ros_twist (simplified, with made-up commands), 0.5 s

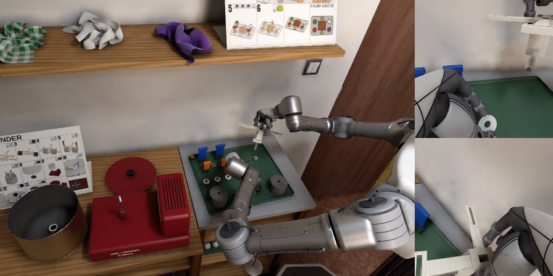R 645 -152 1023, 0 1 -100, 96 -26 0, 19, tips 15 27 134, 21 76 135, 7 48 68, -11 46 60. L 626 -4 895, -19 -52 -83, -93 36 -1, 12, tips 15 -30 134, 16 -69 136, 7 -49 67, -11 -46 60. Base. Camera 176 842 1915, 46 -58 -67, -74 -67 7

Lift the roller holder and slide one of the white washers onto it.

right_twist: {linear: {x: 0.001, y: -0.009, z: 0.063}, angular: {x: 0.00, y: 0.00, z: 0.00}}
right_gripper: {position: 0.004}
right_thumb: {thumb_x: 0.000, thumb_y: 0.004, thumb_z: -0.004}
right_index: {index_x: -0.001, index_y: -0.006, index_z: -0.004}
right_middle: {middle_x: 0.000, middle_y: 0.000, middle_z: 0.000}
right_ring: {ring_x: 0.000, ring_y: 0.000, ring_z: 0.000}
left_twist: {linear: {x: -0.011, y: -0.031, z: 0.113}, angular: {x: -0.98, y: 0.22, z: 0.51}}
left_gripper: {position: 0.000}
left_thumb: {thumb_x: 0.000, thumb_y: 0.000, thumb_z: 0.000}
left_index: {index_x: 0.000, index_y: 0.000, index_z: 0.000}
left_middle: {middle_x: 0.000, middle_y: 0.000, middle_z: 0.000}
left_ring: {ring_x: 0.000, ring_y: 0.000, ring_z: 0.000}
cmd_vel: {linear: {x: 0.000, y: 0.000}, angular: {z: 0.000}}
